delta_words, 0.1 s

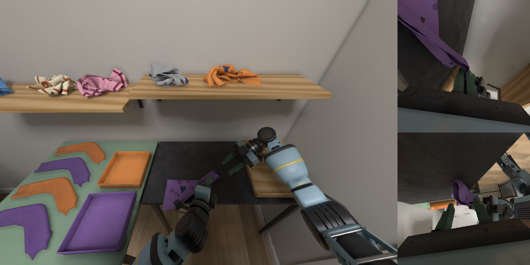R 128 505 334, -77 56 -32, 38 0 -93, 45. L 44 509 277, 31 29 91, 1 -95 30, 3. Base. Head 0 42. Camera 608, 0 67 74, 100 0 0

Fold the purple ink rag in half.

R left 10 down 4 away 11 tipaway 1 ccw 6 tipright 2 L right 0 tipaway 0 open 1 B500500500
